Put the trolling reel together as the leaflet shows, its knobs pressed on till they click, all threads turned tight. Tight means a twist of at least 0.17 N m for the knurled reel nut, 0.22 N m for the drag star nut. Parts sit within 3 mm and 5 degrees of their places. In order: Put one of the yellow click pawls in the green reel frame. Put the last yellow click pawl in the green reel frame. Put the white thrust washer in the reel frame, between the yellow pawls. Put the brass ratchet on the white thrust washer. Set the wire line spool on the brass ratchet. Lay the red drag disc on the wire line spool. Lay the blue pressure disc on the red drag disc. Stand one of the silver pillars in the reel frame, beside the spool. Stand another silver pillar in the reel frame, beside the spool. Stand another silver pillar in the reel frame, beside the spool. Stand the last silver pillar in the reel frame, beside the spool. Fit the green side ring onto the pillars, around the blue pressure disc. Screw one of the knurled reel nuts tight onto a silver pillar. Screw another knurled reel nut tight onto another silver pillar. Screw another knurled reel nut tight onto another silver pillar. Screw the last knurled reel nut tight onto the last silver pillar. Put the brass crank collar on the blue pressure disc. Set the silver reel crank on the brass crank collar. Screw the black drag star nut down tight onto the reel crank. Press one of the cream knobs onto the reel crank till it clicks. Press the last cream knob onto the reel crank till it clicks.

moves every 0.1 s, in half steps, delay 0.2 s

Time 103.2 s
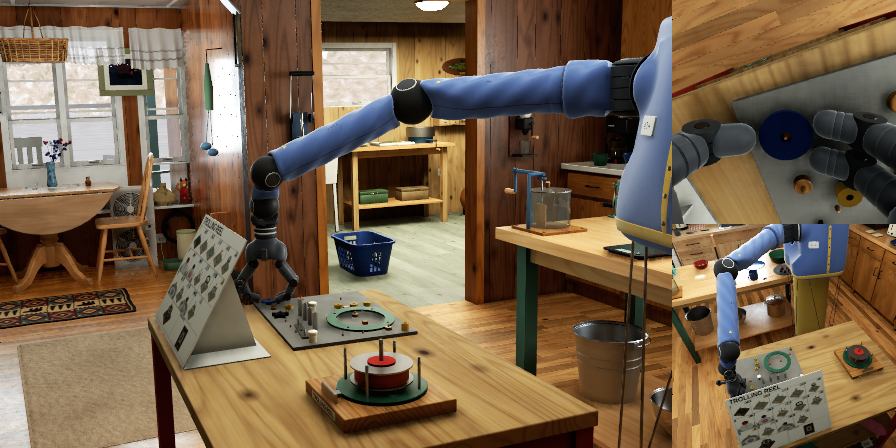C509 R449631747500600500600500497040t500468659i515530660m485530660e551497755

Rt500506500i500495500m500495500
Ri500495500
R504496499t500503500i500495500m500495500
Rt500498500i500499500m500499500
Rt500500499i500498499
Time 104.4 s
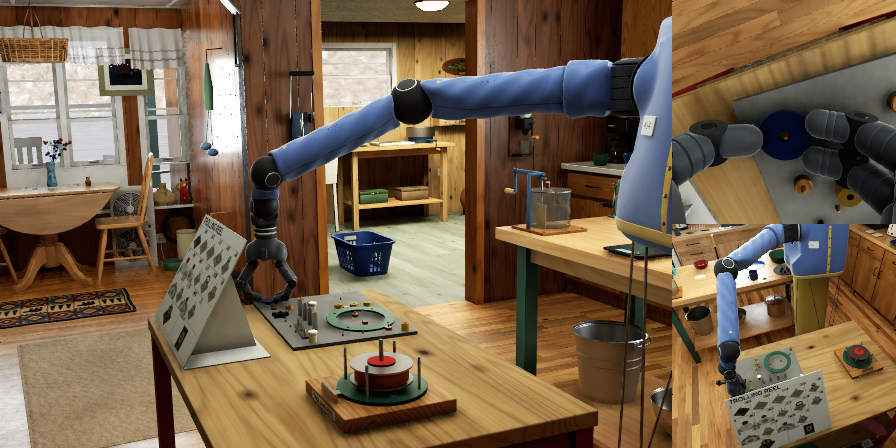C509 R449630747500600500600500497029t500473658i515524660m485525660e551497755

R504488499
R503476497
R505462492
R511452479t500503499i500497499m500497499
R526458443
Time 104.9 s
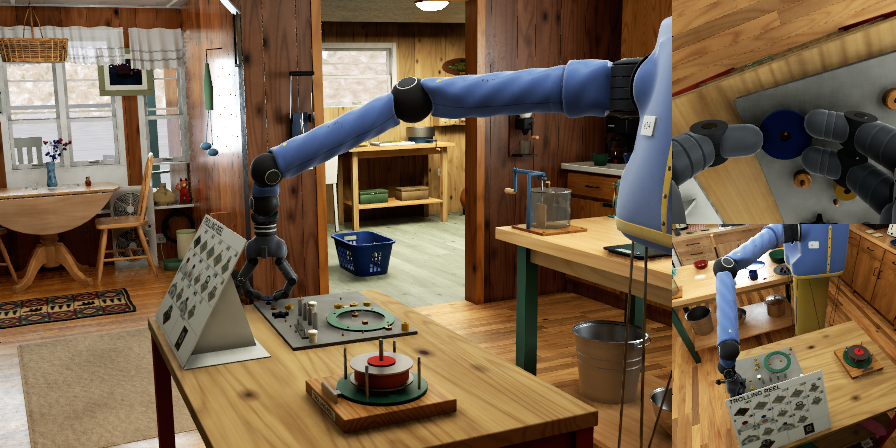C509 R449627747500600500600500497029t500473658i515524660m485525660e552495756

R541470408
R547480386e497484497
R550482381e494486489
R549480379e492488484
R550482381
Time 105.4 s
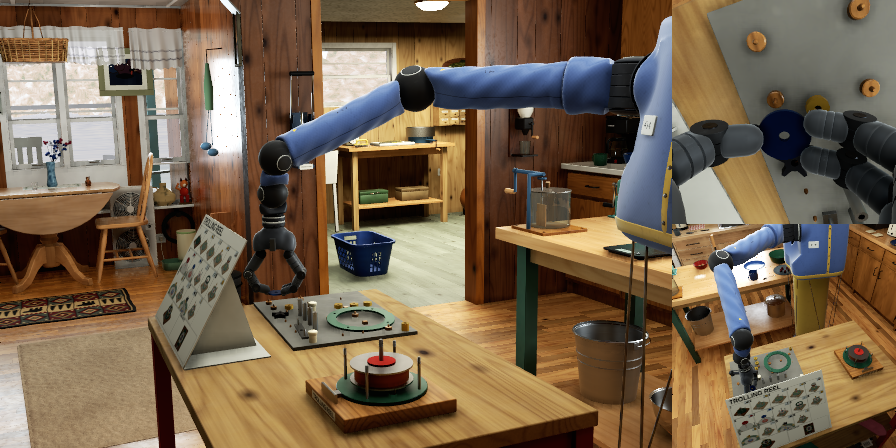C509 R459620724499600501600501497028t500473658i515523660m485524660e553487760

R550480383
R549478384
R550482383
R550482381e478496459
R549482379
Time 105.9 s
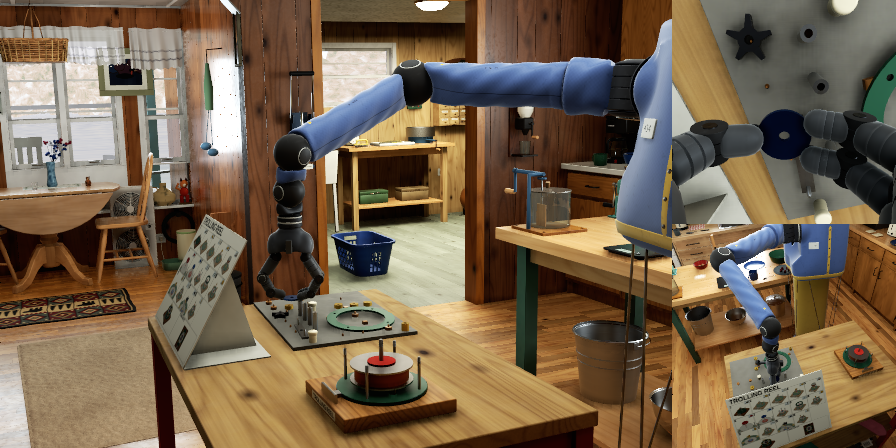C509 R471615693499600501600501497028t500473658i515523660m485524660e551485755

R550482381
R552484382
R549480384e476496441
R549480384
R550480381
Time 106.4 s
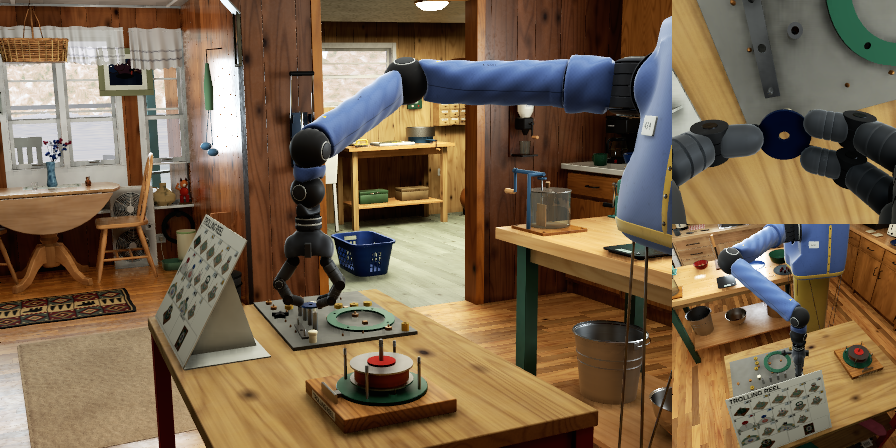C509 R484612662499600500600501497028t500473658i515523660m485524660e545483742

R550482381
R550482383
R550480383e478500418
R550482383e480492411
R550482381e483472404
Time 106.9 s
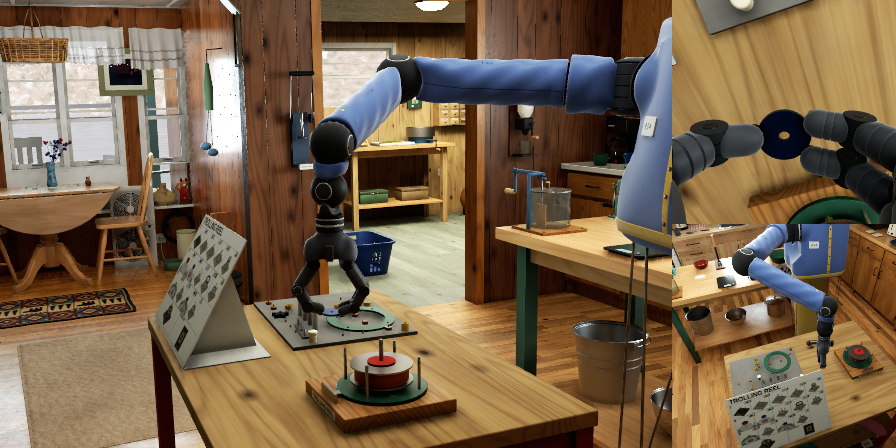C509 R496607631500600500600500497028t500473658i515523660m485524660e539483723

R550482383499500498500e487470402
R550480383e490486404
R549482384e492504409
R549482386e495508406
R546486393e498506409
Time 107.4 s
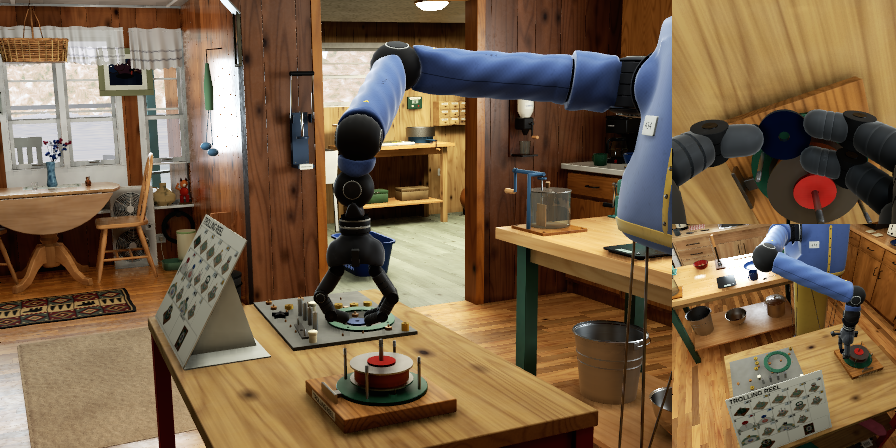C509 R509603600500600500600500497028t500473658i515523660m485524660e536477697

R536496418e500506432
R523508447e500512455
R512508476e500514477
Re499512492
hold
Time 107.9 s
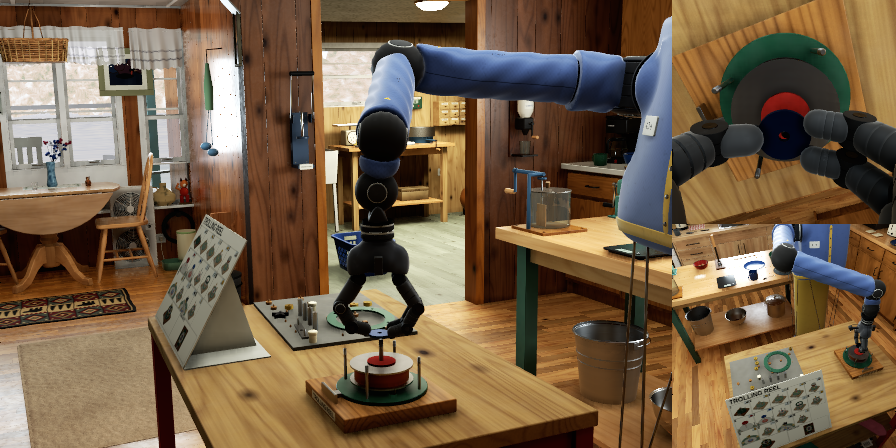C509 R516603581500600500600500497028t500473658i515523660m485524660e535478681

hold
R503500497
hold
R503502497
R502502499
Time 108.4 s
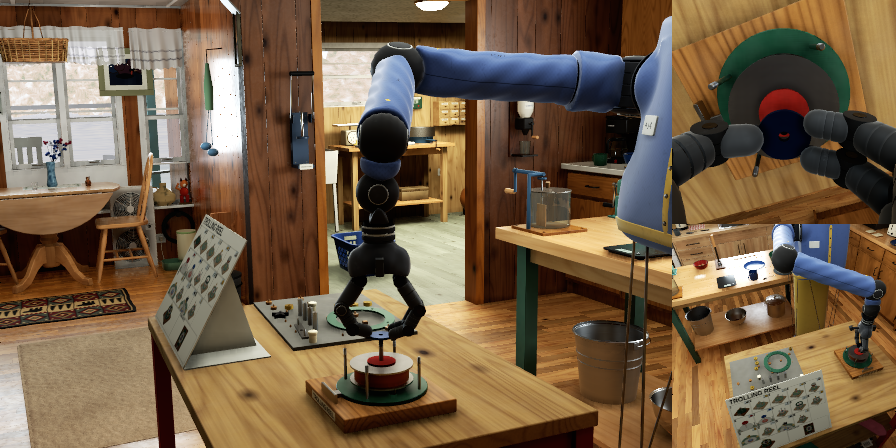C509 R516603581500600500600500497028t500473658i515523660m485524660e535479681

R502502499
R502502499
R504502499
R504502499
R502502499
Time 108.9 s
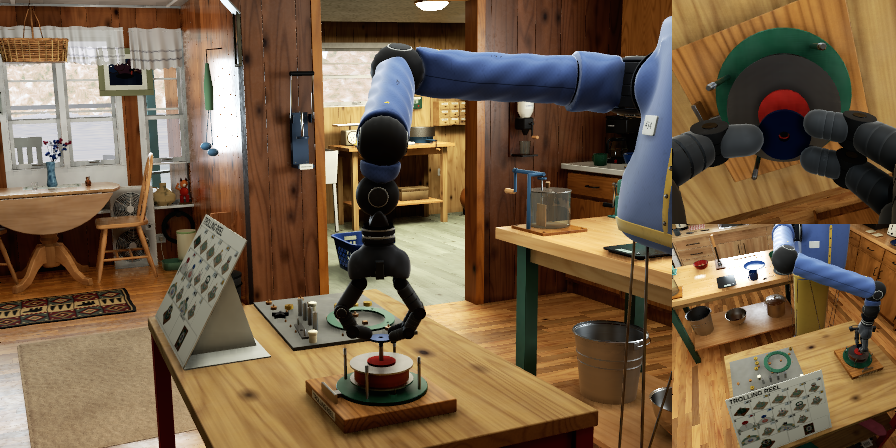C509 R516605581500600500600500497028t500473658i515523660m485524660e535480681

R501504497
hold
hold
hold
R504514499
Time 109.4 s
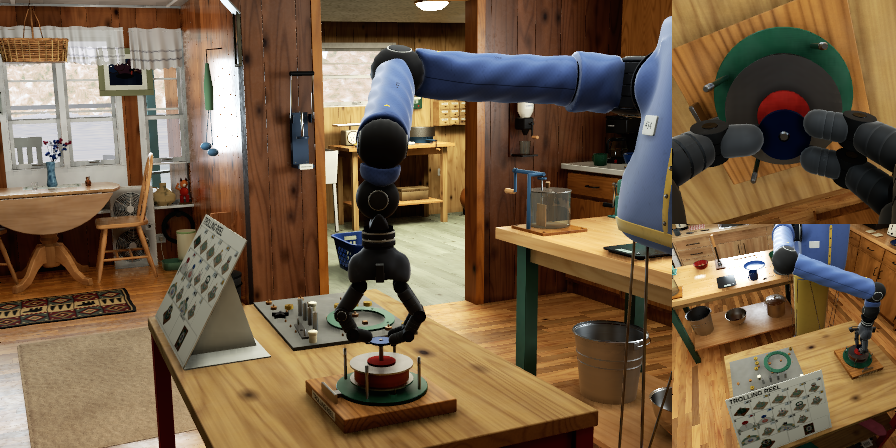C509 R516606581500600500600500497028t500473658i515523660m485524660e535481681

R504532499
R502540499
R502534499
R504518499
hold
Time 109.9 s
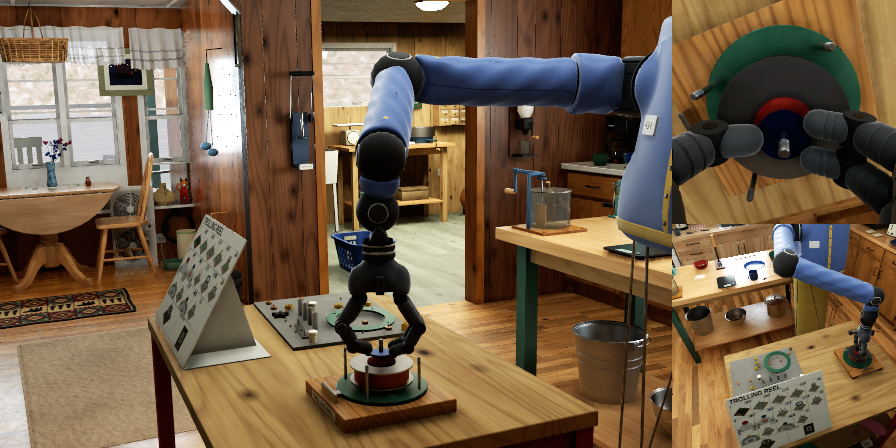C509 R516613581501600500600499497028t500473658i515523660m485524660e535486680

hold
hold
Rt500502500i500499500m500498499
Rt500501500m500499500
Rt500499500i500501500m500501500
Rt500498500i500502500m500502500
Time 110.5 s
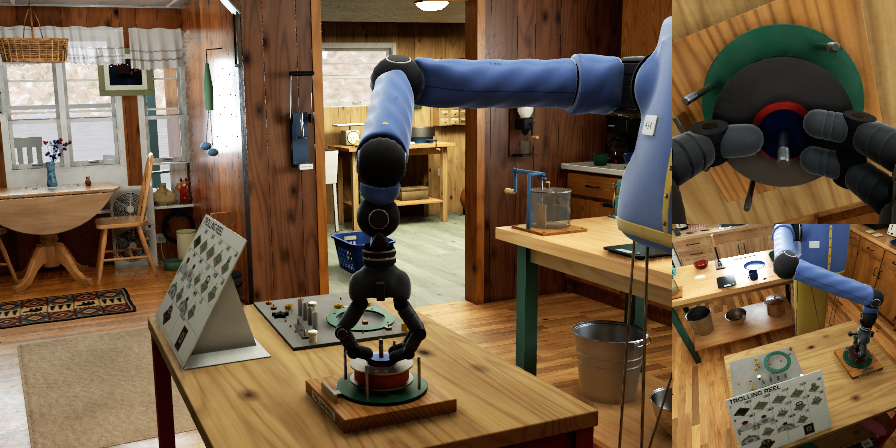C509 R516614581500600500600500497028t500473658i515523660m485524660e535486680

Rt500496500i500504500m500504500
Rt500495500i500505500m500505500
Rt500497500i500506500m500505500
Ri500504500
Rm500502500
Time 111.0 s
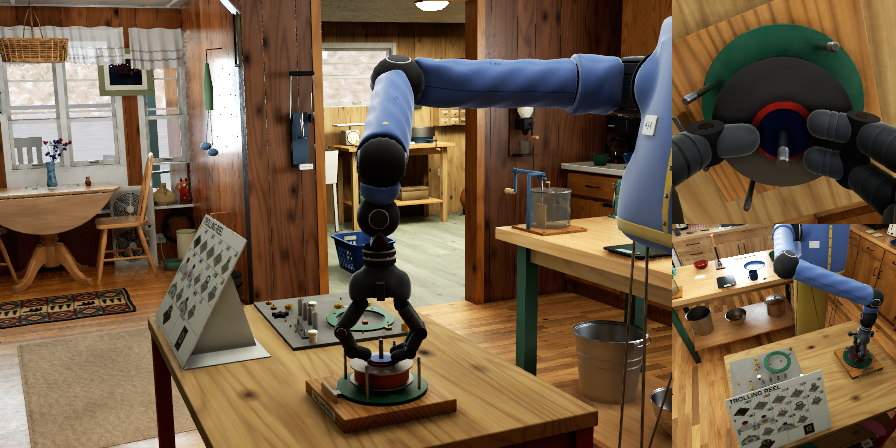C509 R516614581500600500600500497036t500469659i515527660m485528660e535486680

hold
R502492499
R502468499
R500442506t500505500i500496500m500496500
R487438541t500512500i500488500m500488500e501460538
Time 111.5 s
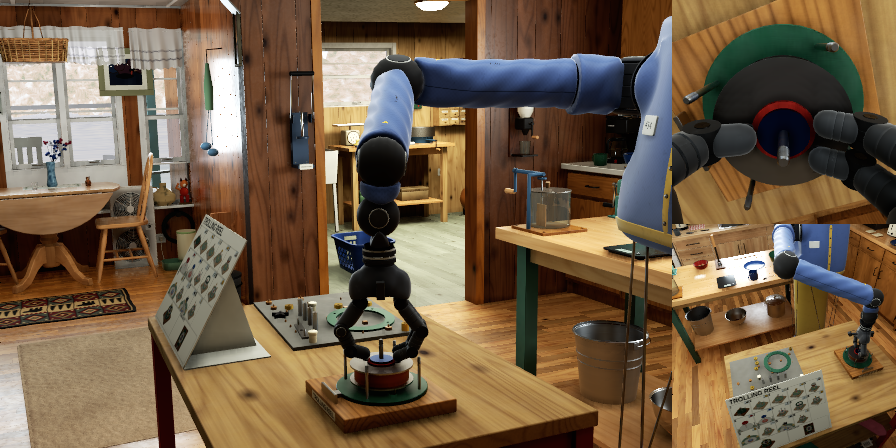C509 R516612581500600500600500497040t500468659i515530660m485530660e535485680

R476454579t500508500i500492500m500492500e501468572
R465480607499500498500t500501499i500500499m500500499e503484593
R461502619500500496500t500498500i500497500m500497500e505498599
R460510622500500496500t500501500i500495500m500496500e507506593
R461510619i500495500m500496500e511502592
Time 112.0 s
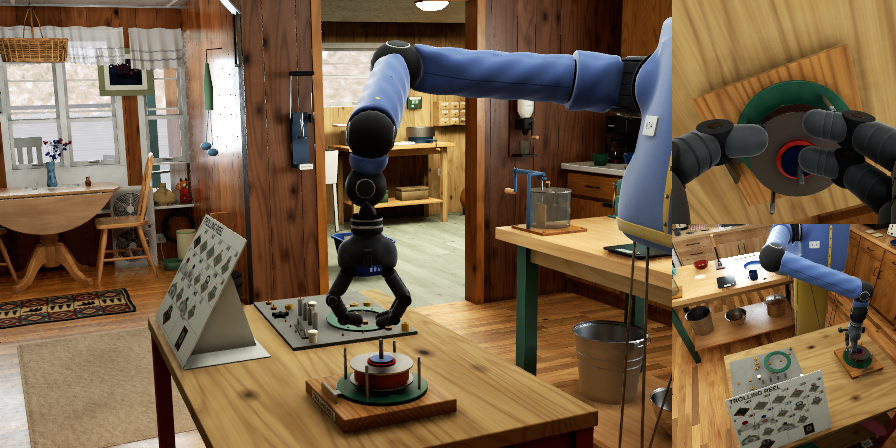C509 R509603602501600500600499497026t500475658i515524660m485524660e536477700

R464510620501500497500t500505500i500497500m500497500
R464510620501500497500t500501500m500499500
R460510622501500497500t500502499i500498499m500498499
R460512622501500497500t500499500i500499500m500499500e520502576
R460510622501500497500t500502499i500498499m500498499
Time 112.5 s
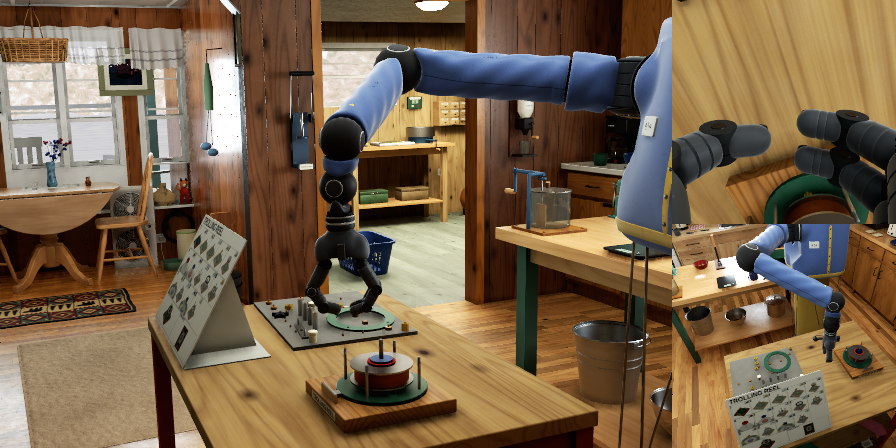C509 R499606635504600500600496497017t500479658i515518660m485519660e540478726

R462510621t500501501i500500501m500500501
R464512620501500497500t500502500i500499500m500499500
R462512621i500501501m500501501e522510558
R463510618501500497500i500501500e521504552
R464510609e517508541
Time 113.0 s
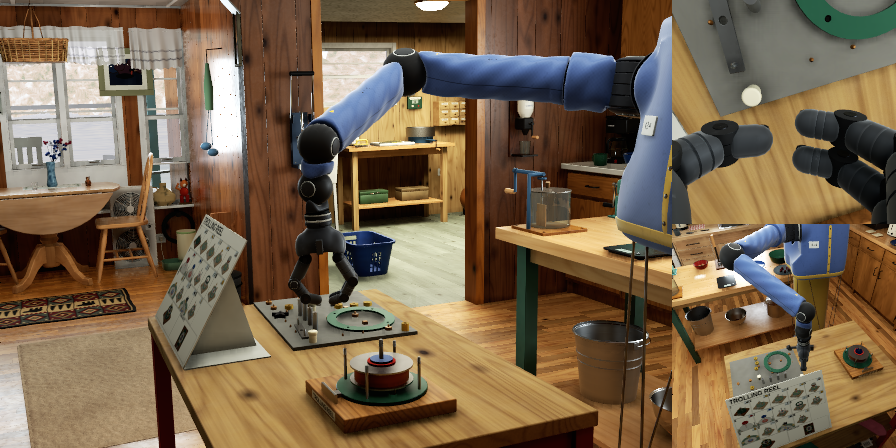C509 R488610668507600500600493497014t500480658i515517660m485518660e547479745

R475516582e513510529
R485518551
R495512521
R500502504500500500500
hold
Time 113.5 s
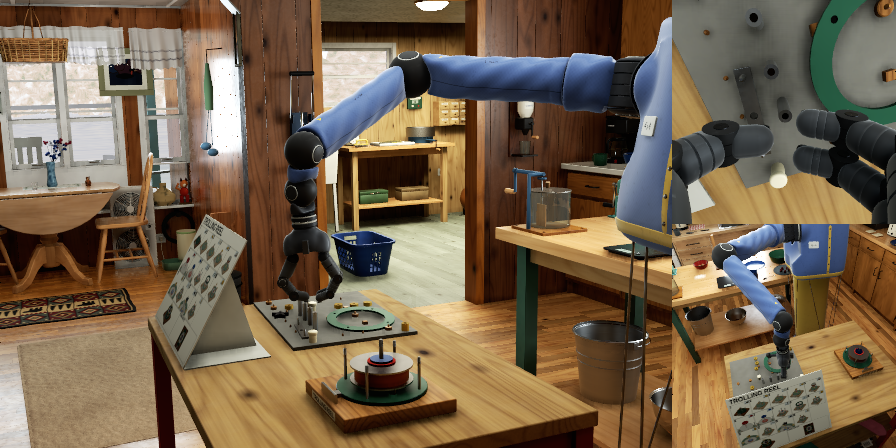C509 R482615687508600500600492497015t500481658i515518660m485518660e550480752

hold
hold
hold
R501518497
R501540497
R501550497
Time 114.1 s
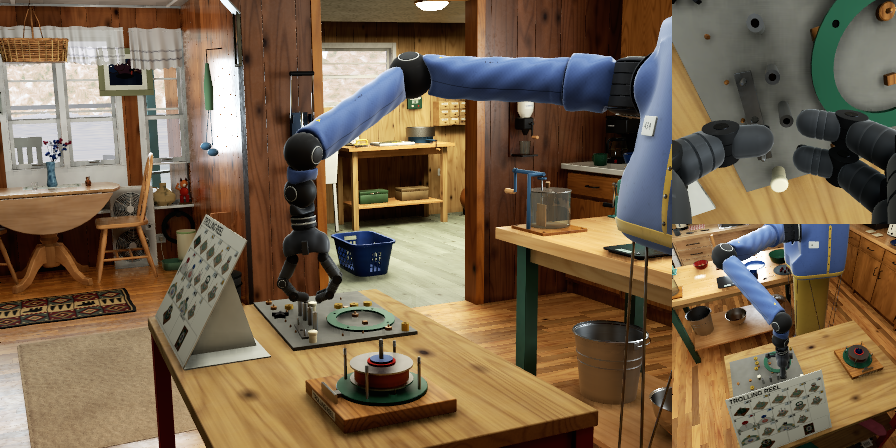C509 R482615688508600499600492497015t500481658i515518660m485518660e550481752

R501542497
R504524499
hold
hold
Rt500504500i500496500m500496500
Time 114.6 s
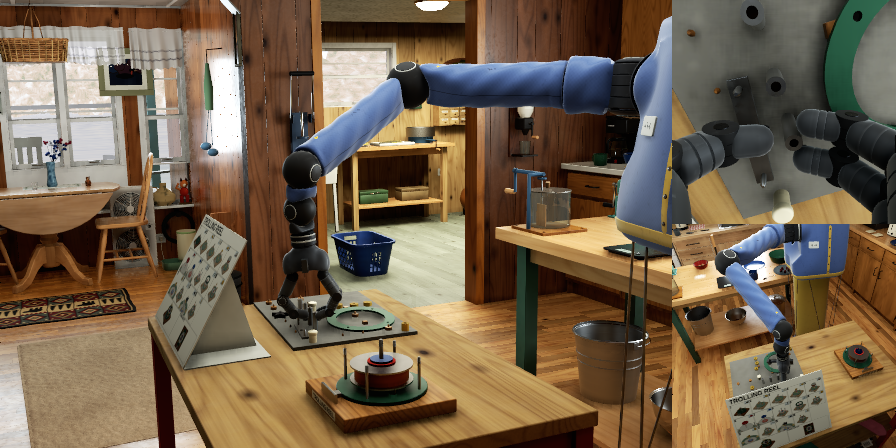C509 R482626687508600500600492497015t500481658i515518660m485518660e549487750

Rt500505500i500495500m500495500
Ri500495500m500495500
Rt500503500i500495500m500495500
Rt500503500i500495500m500495500
Rt500503500i500495500m500495500
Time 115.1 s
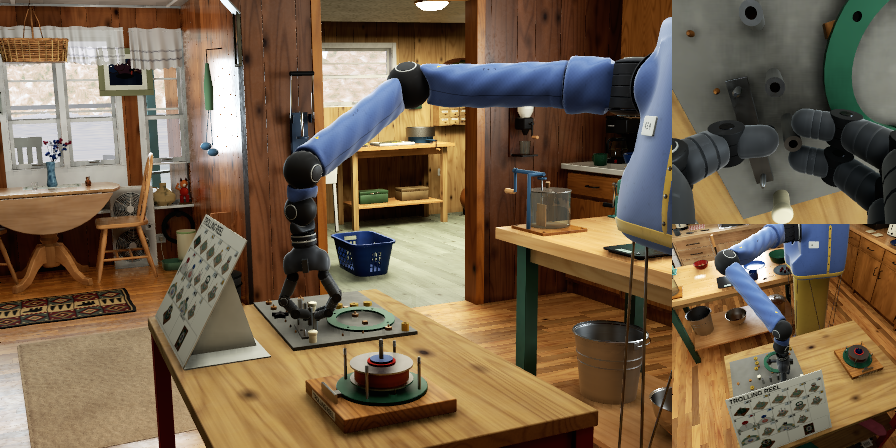C509 R482625687508600499600492497006t500485658i515513660m485514660e549487750

Rt500504500i500495500m500495500
Rt500500499i500500499m500499499
Rt500501498i500499498m500499498
Rm500499498
Rt500502499i500498499m500498499
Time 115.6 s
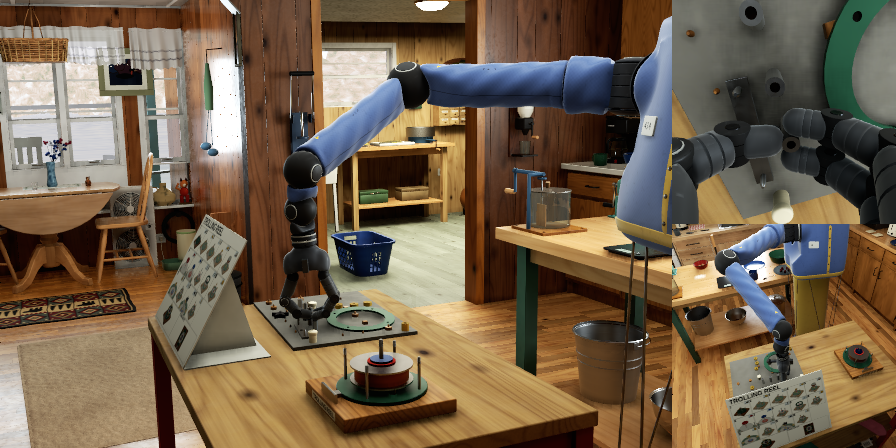C509 R482625687508600499600492497000t500488658i515509660m485509660e549487750

Ri500498500
hold
hold
hold
R503478497
